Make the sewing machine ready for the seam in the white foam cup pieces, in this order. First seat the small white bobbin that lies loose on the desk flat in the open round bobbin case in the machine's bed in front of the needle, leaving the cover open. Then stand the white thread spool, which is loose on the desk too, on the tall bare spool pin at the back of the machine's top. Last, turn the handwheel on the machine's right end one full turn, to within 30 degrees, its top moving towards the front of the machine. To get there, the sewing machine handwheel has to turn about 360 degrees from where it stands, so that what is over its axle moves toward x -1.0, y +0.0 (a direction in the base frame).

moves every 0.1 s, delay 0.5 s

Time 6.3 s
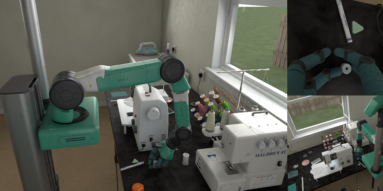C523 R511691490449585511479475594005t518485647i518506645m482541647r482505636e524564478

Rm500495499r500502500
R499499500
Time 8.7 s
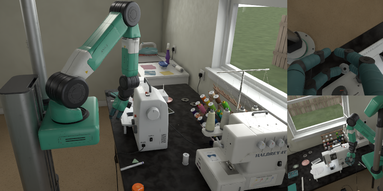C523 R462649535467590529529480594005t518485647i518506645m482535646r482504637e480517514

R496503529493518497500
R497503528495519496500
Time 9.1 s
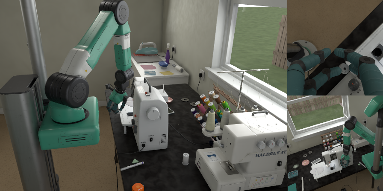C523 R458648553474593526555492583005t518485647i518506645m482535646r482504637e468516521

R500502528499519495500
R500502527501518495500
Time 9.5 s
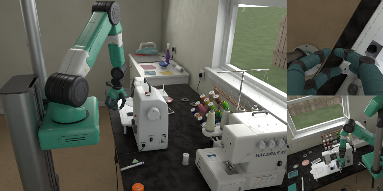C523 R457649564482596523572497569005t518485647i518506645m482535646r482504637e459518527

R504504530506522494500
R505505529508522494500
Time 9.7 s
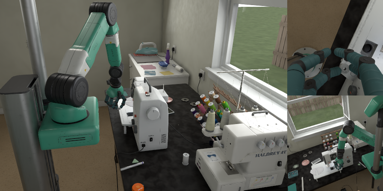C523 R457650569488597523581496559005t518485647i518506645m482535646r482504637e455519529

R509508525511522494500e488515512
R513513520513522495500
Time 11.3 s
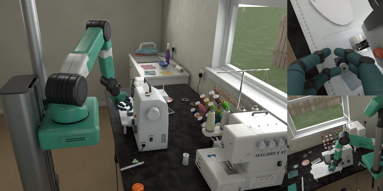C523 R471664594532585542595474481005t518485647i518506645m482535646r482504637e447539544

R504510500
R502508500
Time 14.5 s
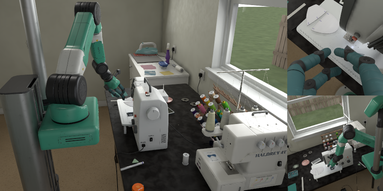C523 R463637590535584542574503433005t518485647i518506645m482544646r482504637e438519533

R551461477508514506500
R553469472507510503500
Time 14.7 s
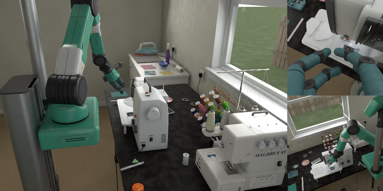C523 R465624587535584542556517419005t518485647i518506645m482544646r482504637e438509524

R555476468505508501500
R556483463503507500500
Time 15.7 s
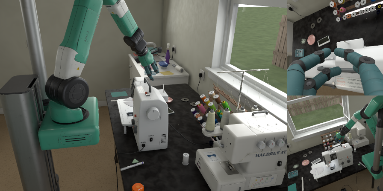C523 R516593556540579545514544411005t518485647i518506645m482544646r482504637e455490488

R523551466496511517500
R516553468494512517500
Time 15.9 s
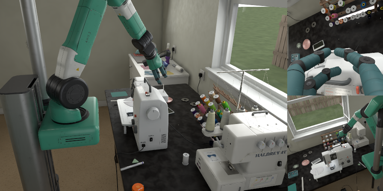C523 R526597547540581543510543410005t518485647i518506645m482544646r482504637e460490486

R513554468493513517500
R510555468491514516500
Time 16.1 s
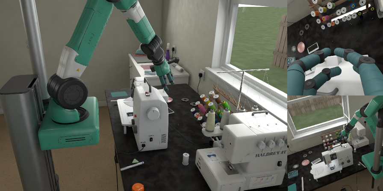C523 R532601541538583541505543410005t518485647i518506645m482544646r482504637e468493485

R508557466489515515500
R507556466488516512500
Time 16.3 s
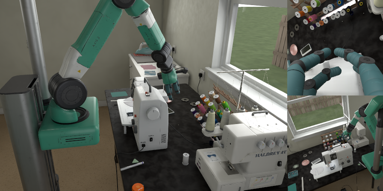C523 R539614531529588536492540409005t518485647i518506645m482544646r482504637e477498484

R507552467488515510500
R505547472489512507500
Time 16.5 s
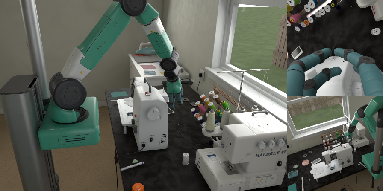C523 R542625524521593530479534408005t518485647i518506645m482544646r482504637e486504485

R503541478491510505500
R501531487494507502500
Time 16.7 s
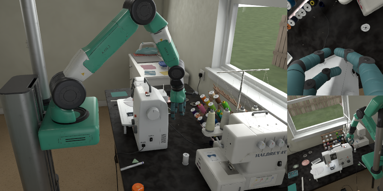C523 R544633519514596525470528409005t518485647i518506645m482544646r482504637e495511485

R501521493496504501500
R500512497
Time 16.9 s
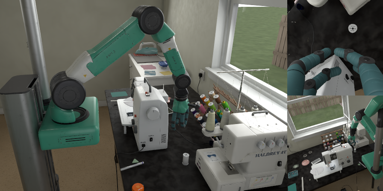C523 R545648510506599513455514412005t518485647i518506645m482544646r482504637e502520486

R500505499
hold
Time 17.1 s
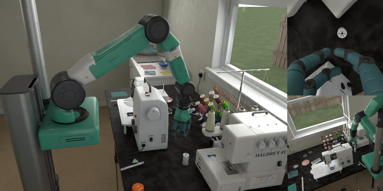C523 R546658504501600505447505415005t518485647i518506645m482544646r482504637e508528486

hold
R503504498t500494499i500510501m500488501r500486506
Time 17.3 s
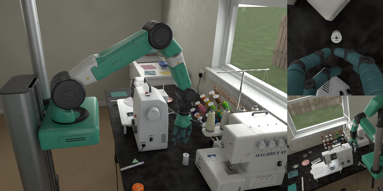C523 R546664501500600501444501417005t518485647i518506645m482544646r482504637e511534487

R507509495t500493499i500516501m500478500r500474509
R511516492t500494500
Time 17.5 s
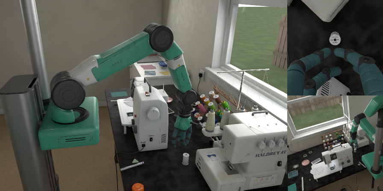C523 R546666501499600500443500418005t518485647i518506645m482544646r482504637e512537487

R512520492r500486504
R510522493
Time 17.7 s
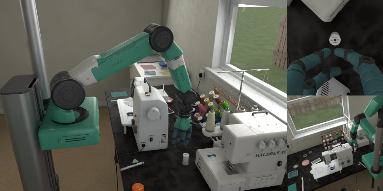C523 R546666501500600500443500418005t518485647i518506645m482544646r482504637e513537487

R506522495
R503520498
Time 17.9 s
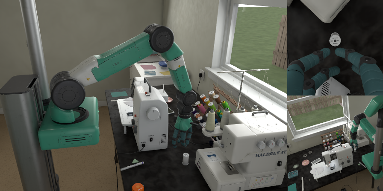C523 R547666500500600500443500418008t518484647i518508646m482542647r482501639e513537487

R501517499
R500512500
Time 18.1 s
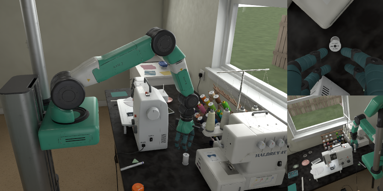C523 R549670498499600500443500418025t518478646i518520646m482525647r482481646e515540486

R500508500
R501504500
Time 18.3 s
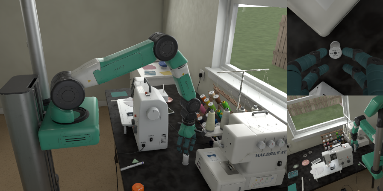C523 R551675497499600500443500418028t518478647i518522646m482523647r482479647e517545485

hold
hold
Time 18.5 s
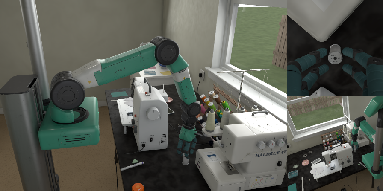C523 R552679497500600500443500418028t518478647i518522646m482522646r482479647e518549485

hold
R500502500t500512500i500488500m500488500r500511500
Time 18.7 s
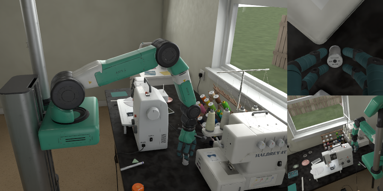C523 R552681497499600500443500418028t518478647i518522646m482522646r482479647e519551485

R500503500
Rt500502499i500497499m500497499r500504499
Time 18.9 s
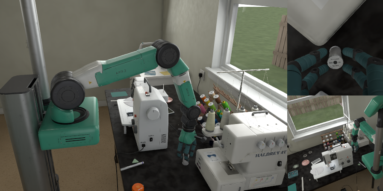C523 R552682497500600500443500418028t518478647i518522646m482522646r482479647e519552486

Rt500506498i500491497m500491497r500510497
Rt500510496i500487494m500486494r500515494
Rt500510497i500487496m500487496r500513496
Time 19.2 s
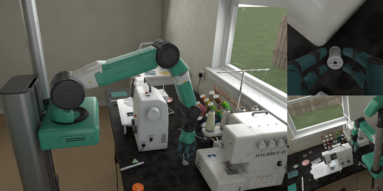C523 R552682497500600500443500418027t518478647i518522647m482522646r482479647e519552485

Rr500510496
hold
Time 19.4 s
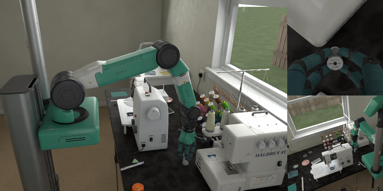C523 R552683497500600500443500418009t518488647i518513647m482513647r482487647e519553486

Ri500490496m500491496
Rr500511495
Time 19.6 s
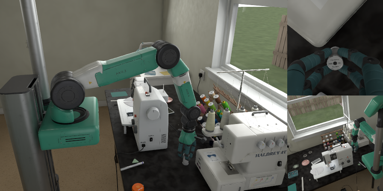C523 R552683497500600500443500418006t518489646i518511645m482511645r482489646e519553486

Rt500506497m500490495
Ri500490495
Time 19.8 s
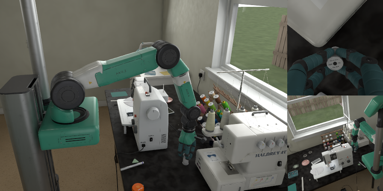C523 R552683497500600500443500418001t519491645i518509645m482509645r482491645e519553486

R500499500t500507497i500489495r500512495
R499491500m500490496
R498481502t499507497m500489495
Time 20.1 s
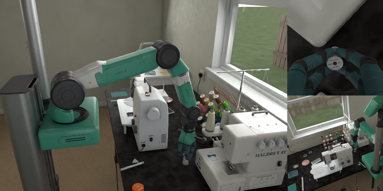C523 R552683497500600500443500418001t519491645i518509645m482509645r482491645e519553486

R496469507i500489495r500513494
R492461513500499500500
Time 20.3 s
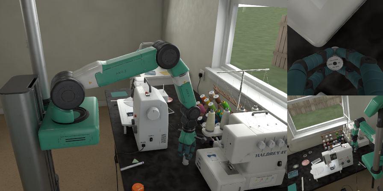C523 R552683497500600500443500418001t519491645i518509645m482508645r482491645e519553486

R487454523500497500500i500488495
R484450531500495500500
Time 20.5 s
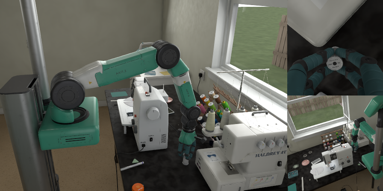C523 R552683497500600500443500418001t519492645i518508645m482508645r482491645e519553486

R488449537500493500500
R494449540500491500500
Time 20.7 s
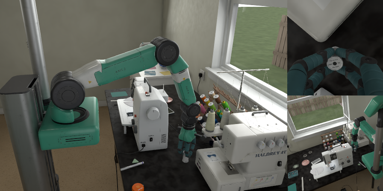C523 R552679497500600500443500418000t519492645i518508645m482508645r482491645e518549485

R500448542500489501500
R501448541500489501500
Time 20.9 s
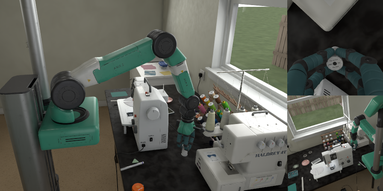C523 R550669500500600500444500417000t519492645i518508645m482508645r482491645e515542487

R498449540500489501500
R493448540500489500500
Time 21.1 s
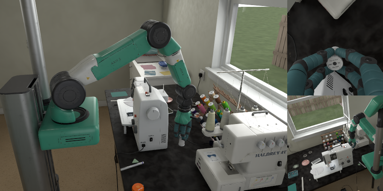C523 R547661506500600500446501416000t519492645i518508645m482508645r482491645e510534490

R485450538500490500500
R477451539500491500500
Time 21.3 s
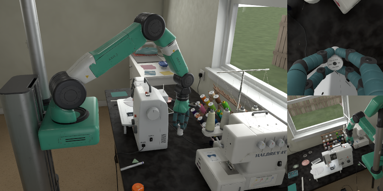C523 R546650514501600500452501412000t519492645i518508645m482508645r482491645e504527493

R471455538500491501500
R469458538500491501500
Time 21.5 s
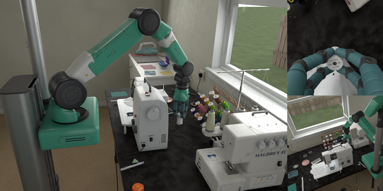C523 R546637524500600500461500408000t519492645i518508645m482508645r482491645e500523496

R470460538500492500500
R471465536500492500500
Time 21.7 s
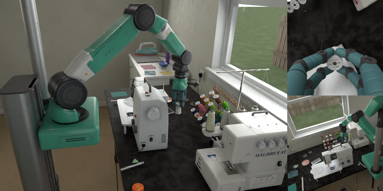C523 R544626532500600500468500405000t519492645i518508645m482508645r482491645e495519498

R474472531500493500500
R478480525501494500500
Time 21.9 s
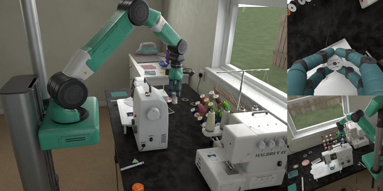C523 R540618539500600500473500404000t519492645i518508645m482508645r482491645e489514500

R484492518500495501500
R490500511500497501500
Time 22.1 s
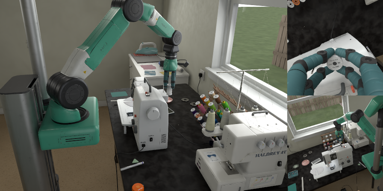C523 R532607548500600500481500402000t519492645i518508645m482508645r482491645e483511503

R496504505
hold
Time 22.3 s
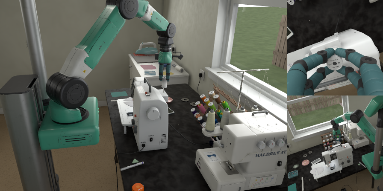C523 R526600556500600500486500401000t519492645i518508645m482508645r482491645e478509505

hold
R500500500
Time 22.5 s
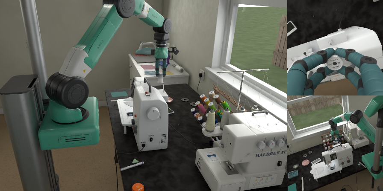C523 R522597560501600500490500401000t519492645i518508645m482508645r482491645e475508506

hold
R504500500
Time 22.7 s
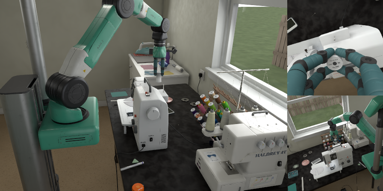C523 R520597562500600500492500400000t519492645i518508645m482508645r482491645e474508508

R509500499
R514501499
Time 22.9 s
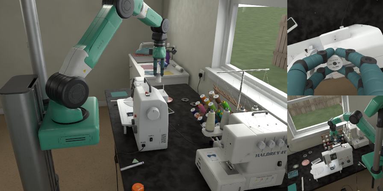C523 R520598562500600500492500400000t519492645i518508645m482508645r482491645e474508508

R515502499
R513503499
R509504499
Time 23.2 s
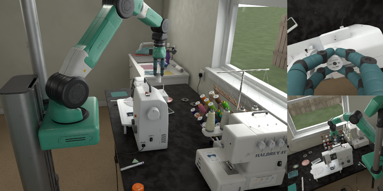C523 R520598562500600500492500400000t519492645i518508645m482508645r482491645e474508508

R504505499
R501507500
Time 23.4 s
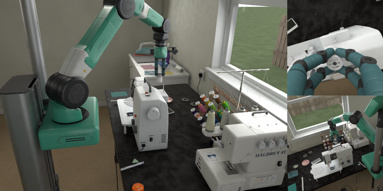C523 R522598562500600500492500400000t519492645i518508645m482508645r482491645e475509508

R500508500
R500507500
